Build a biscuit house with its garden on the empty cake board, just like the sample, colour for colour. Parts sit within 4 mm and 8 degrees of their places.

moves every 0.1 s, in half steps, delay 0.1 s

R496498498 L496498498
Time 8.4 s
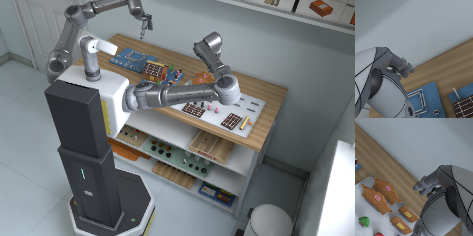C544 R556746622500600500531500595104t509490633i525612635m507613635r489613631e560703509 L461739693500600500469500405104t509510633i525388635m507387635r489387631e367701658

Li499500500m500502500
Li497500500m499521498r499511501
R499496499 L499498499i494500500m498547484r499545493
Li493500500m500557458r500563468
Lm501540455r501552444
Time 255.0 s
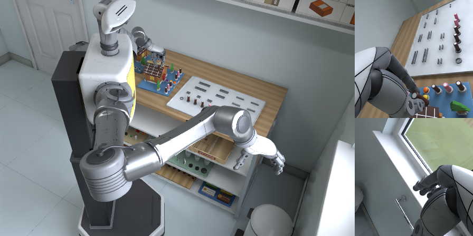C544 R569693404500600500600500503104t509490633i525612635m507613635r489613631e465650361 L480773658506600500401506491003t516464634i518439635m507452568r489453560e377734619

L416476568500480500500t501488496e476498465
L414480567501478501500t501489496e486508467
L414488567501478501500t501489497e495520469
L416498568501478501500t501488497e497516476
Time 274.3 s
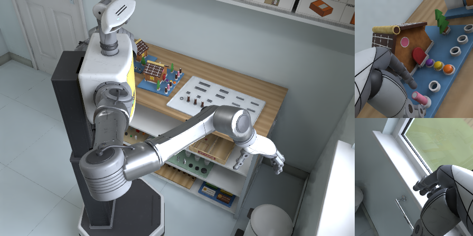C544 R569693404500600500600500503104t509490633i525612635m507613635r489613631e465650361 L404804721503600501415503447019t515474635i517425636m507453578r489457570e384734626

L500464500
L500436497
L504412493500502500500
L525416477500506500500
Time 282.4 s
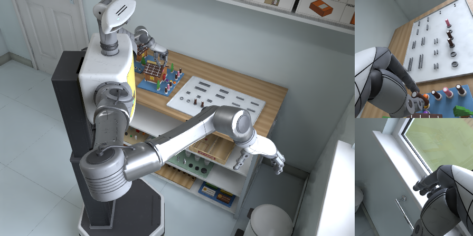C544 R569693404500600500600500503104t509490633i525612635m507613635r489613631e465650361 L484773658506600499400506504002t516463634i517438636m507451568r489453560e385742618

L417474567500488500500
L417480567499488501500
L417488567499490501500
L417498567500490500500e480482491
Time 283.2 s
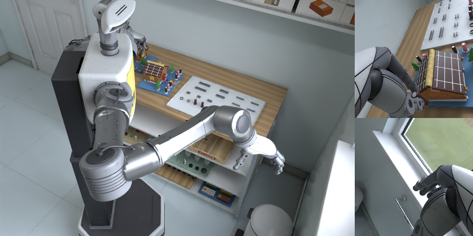C544 R569693404500600500600500503104t509490633i525612635m507613635r489613631e465650361 L449771687507600499401507488002t516463634i517438636m507451568r489453560e372730615

L420534564501488501500
L422534563501488501500
L422534563501490501500
L420534564501490501500
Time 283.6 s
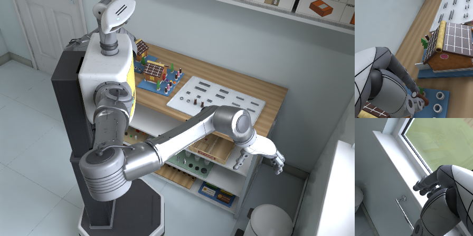C544 R569693404500600500600500503104t509490633i525612635m507613635r489613631e465650361 L431778701508600499402508480002t516463634i517438636m507451568r489453560e373730617

L422536563501490501500
L426540561501490501500
L442548549501492501500
L465560530501494501500
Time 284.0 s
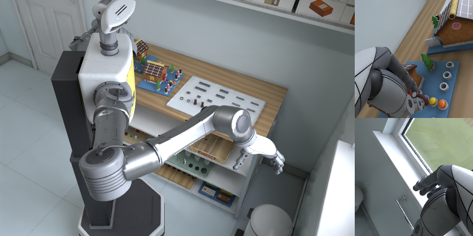C544 R569692404500600500600500503104t509490633i525612635m507613635r489613631e465650361 L415787714509600500404508473002t516463634i517438636m507451568r489453560e378728624

L484556512
L494540503
L500520500
hold
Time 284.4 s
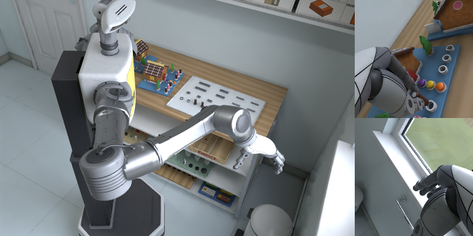C544 R569692404500600500600500503104t509490633i525612635m507613635r489613631e465650361 L411798717508600500405508471002t516463634i517438636m507451568r489453560e384731629

hold
L499500499501500501500
hold
hold
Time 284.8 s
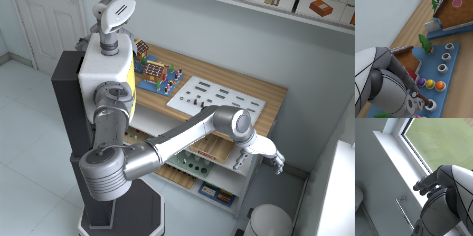C544 R569693404500600500600500503104t509490633i525612635m507613635r489613631e465650361 L411798717508600501405507471002t516463634i517438636m507451568r489453560e384732629

hold
hold
L500498497
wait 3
L501512499500500503500
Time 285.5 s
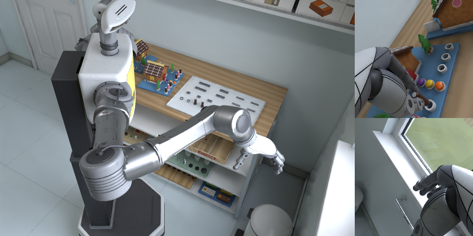C544 R569693404500600500600500503104t509490633i525612635m507613635r489613631e465650361 L412798717507600501404507471002t516463634i517438636m507451568r489453560e384732628

L503522497
L501522499
L500514500
L500506500
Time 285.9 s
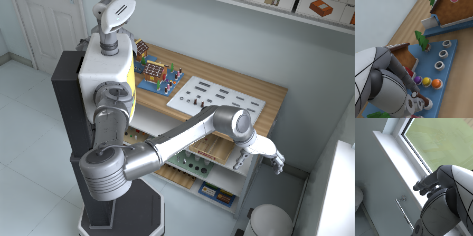C544 R569693404500600500600500503104t509490633i525612635m507613635r489613631e465650361 L412802716506600500404506471002t516463634i517438636m507451568r489453560e385733629

hold
hold
hold
L499502499t501494498i501505498
L500506500t500499500i500501500
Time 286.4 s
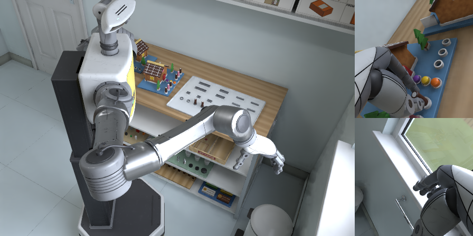C544 R569693404500600500600500503104t509490633i525612635m507613635r489613631e465650361 L412803717506600501404506471002t516463634i517438636m507451568r489453560e386733629

Lt500501500i500499500
Lt500501500
L499498499t500501500i500499500
Lt500501500
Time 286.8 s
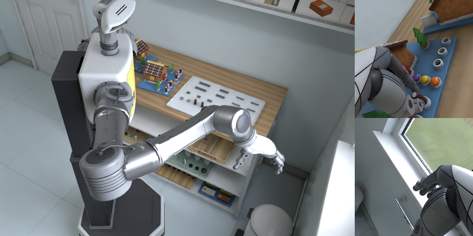C544 R569692404500600500600500503104t509490633i525612635m507613635r489613631e465650361 L412804717506600501404506471005t516465634i517436636m507451568r489453560e386734629

Lt499505500i499495500m500500501
Lt499507500i499492500m500500502r500502505
Lt499507500i499491500m500501507r500503507
Lm500501505r500503507
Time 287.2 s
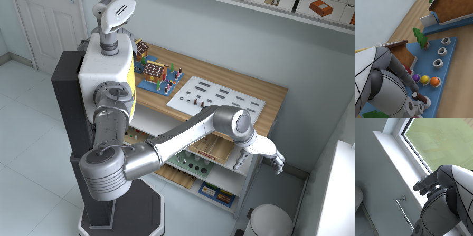C544 R569693404500600500600500503104t509490633i525612635m507613635r489613631e465650361 L412804717506600501404506471011t515469634i517431636m507451569r489454561e386734629

Lm500501507r500501506
Lm500501506
L499492499m500500505r500500503
L499474499
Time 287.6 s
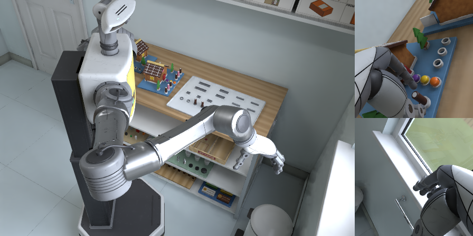C544 R569693404500600500600500503104t509490633i525612635m507613635r489613631e465650361 L412804717506600501404506471017t515473634i516425636m507453577r489456570e386734629

L500452497
L506424495
L518412484500502500500m500500501
L544428465500506500500
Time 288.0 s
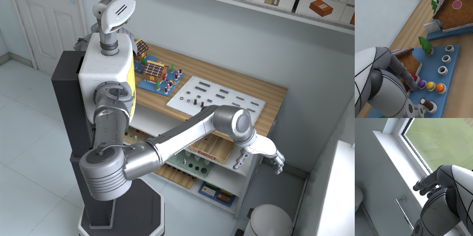C544 R569692404500600500600500503104t509490633i525612635m507613635r489613631e465650361 L412794716506600501404506471018t515473634i516425636m507453579r489456571e381730627

L565452447499508499500
L580466436499510499500
L583472433499512499500
L584474432499512499500
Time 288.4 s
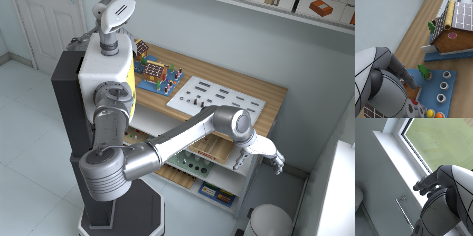C544 R569693404500600500600500503104t509490633i525612635m507613635r489613631e465650361 L425781706505600501403505476018t515473634i516425636m507453580r489456571e374729620

L584474432499510499500
L586476431499510499500
L586478431499512499500
L586484431499512499500
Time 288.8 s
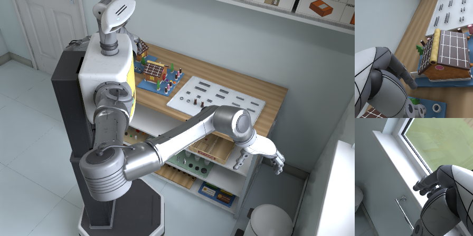C544 R569693404500600500600500503104t509490633i525612635m507613635r489613631e465650361 L444776691505600501401505484018t515473634i516425636m507453580r489456571e373731615

L587490432499510499500
L587496432499510499500
L587498432499512499500
L586500431499512499500e532532508
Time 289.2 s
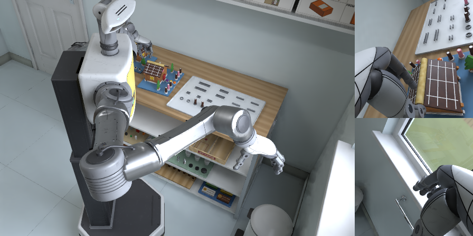C544 R569693404500600500600500503104t509490633i525612635m507613635r489613631e465650361 L463773676505600500400505492018t515473634i516425636m507453580r489456571e375734615

L586504431500512497500
L584512432500510497500
L583518433499510499500
L581524435500510500500
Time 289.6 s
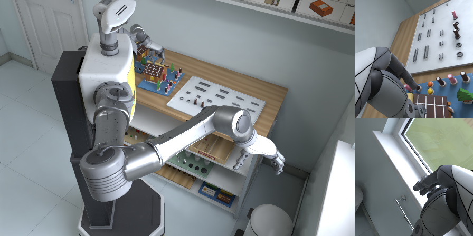C544 R569693404500600500600500503104t509490633i525612635m507613635r489613631e465650361 L482775661505600500400505500018t515473634i516425636m507453580r489456571e383741617

L581528435500510500500
L581528435499510499500e562548499
L583528433499510499500e565550496
L581528432501512499500e568546497
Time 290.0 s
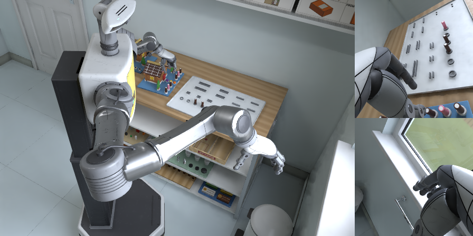C544 R569693404500600500600500503104t509490633i525612635m507613635r489613631e465650361 L500781647505600499400505508018t515473634i516425636m507453580r489456571e395751619

L580528433501512499500e569542495
L580528436499510499500e574540491
L581528435499510499500
L581528435501510499500
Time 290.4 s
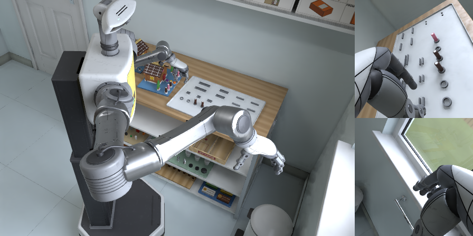C544 R569693404500600500600500503104t509490633i525612635m507613635r489613631e465650361 L519787632505600499401505516018t515473634i516425636m507453580r489456571e411760618

L577530436501510499500
L567534446499508499500
L551534458499506499500
L529526475
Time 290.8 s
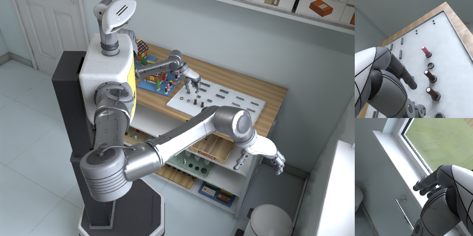C544 R569693403500600500600500503104t509490633i525612635m507613635r489613631e465650361 L536794619504600498403505523018t515473634i516425636m507453580r489456571e426767615

L512518489
hold
hold
L499500501
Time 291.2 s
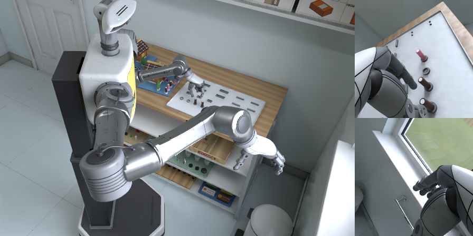C544 R569693403500600500600500503104t509490633i525612635m507613635r489613631e465650361 L540799615505600498403505524018t515473634i516425636m507453580r489456571e430769612

L499500501500502500500
hold
hold
hold
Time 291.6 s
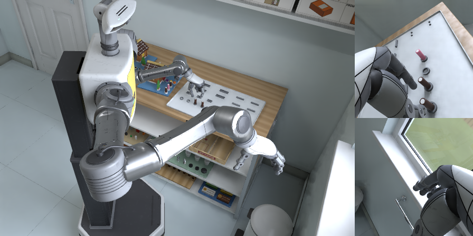C544 R569693403500600500600500503104t509490633i525612635m507613635r489613631e465650361 L540799615505600498403505525018t515473634i516425636m507453580r489456571e430768613

hold
L497498503
hold
hold
L497518503e499508487
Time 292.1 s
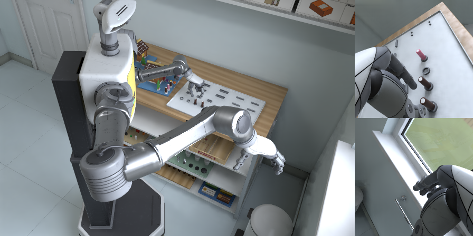C544 R569693403500600500600500503104t509490633i525612635m507613635r489613631e465650361 L540799615505600498403505525018t515473634i516425636m507453580r489456571e430768613

L496534501
L497532500
L499522499501500499500
L499512501
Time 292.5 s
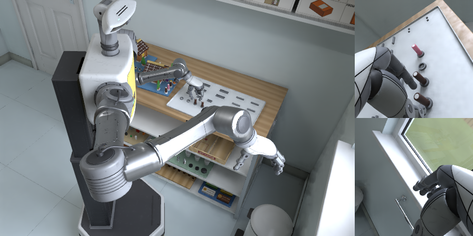C544 R569693403500600500600500503104t509490633i525612635m507613635r489613631e465650361 L540805615505600499403505525018t515473634i516425636m507453580r489456571e429770611

L499504501
hold
hold
Lt501497500i500504500
Lt501494500i500507500
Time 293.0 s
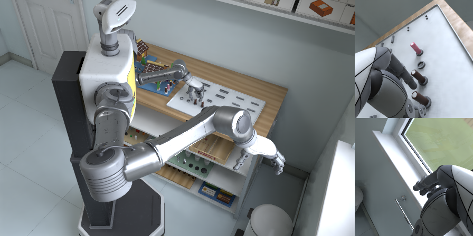C544 R569693403500600500600500503104t509490633i525612635m507613635r489613631e465650361 L540806615505600499403505525018t515473634i516425636m507453580r489456571e429770610

Li500507500
Lt501495500i501507500
Lt501495500i501507500
Li501507500
